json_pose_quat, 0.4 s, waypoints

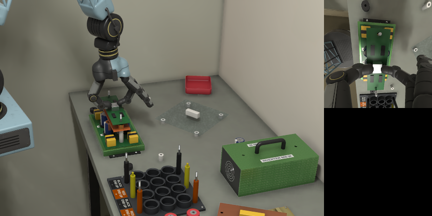R 500 58 105, 8 -2 -100, 97 -23 9, 17, tips 0 -23 158, 30 109 169, 0 17 159, -30 108 170. Base. Camera -179 -1329 922, 46 75 -47, 86 -52 2
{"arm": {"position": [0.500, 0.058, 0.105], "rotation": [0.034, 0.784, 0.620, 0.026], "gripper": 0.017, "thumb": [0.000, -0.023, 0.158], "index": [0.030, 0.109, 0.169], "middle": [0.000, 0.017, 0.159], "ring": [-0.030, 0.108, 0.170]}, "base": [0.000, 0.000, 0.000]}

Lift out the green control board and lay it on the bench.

{"arm": {"position": [0.501, 0.057, 0.158], "gripper": 0.002, "thumb": [0.000, -0.007, 0.149], "index": [0.030, 0.100, 0.174], "middle": [0.000, -0.007, 0.145], "ring": [-0.030, 0.098, 0.175]}}
